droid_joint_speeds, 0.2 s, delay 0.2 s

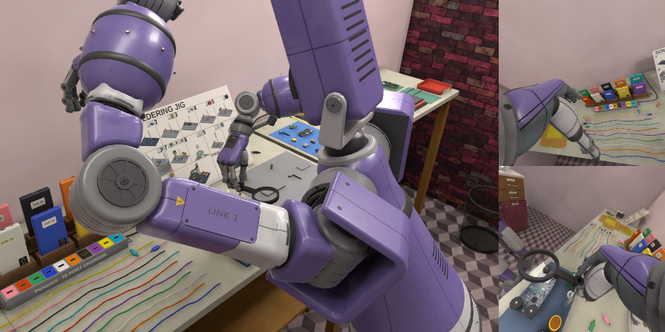R joints 110 81 -103 105 125 -62 -59, 374 -294 157, -20 6 -98, 30 95 0, 10, tips 15 35 124, 25 63 126, 6 56 125, -10 43 56. L joints 138 34 -63 98 -97 111 -120, 464 110 541, 0 0 -100, -100 0 0, 96, tips 15 12 123, 21 -106 124, 4 -106 125, -13 -107 122. Torso joints 463. Base. Camera -5 725 877, 28 -81 -52, -94 -34 3

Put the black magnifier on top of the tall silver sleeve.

[0.00, 0.01, 0.00, 0.01, 0.00, 0.01, -0.01, 1.00, 0.003, -0.006, 0.005, 0.000, 0.000, 0.000, 0.000, 0.000, 0.000, 0.000, 0.000, 0.000, 0.00, 0.00, 0.00, 0.00, 0.00, 0.00, 0.00, 0.00, 0.000, 0.000, 0.000, 0.000, 0.000, 0.000, 0.000, 0.000, 0.000, 0.000, 0.000, 0.000, 0.000, 0.000, 0.000, 0.00]
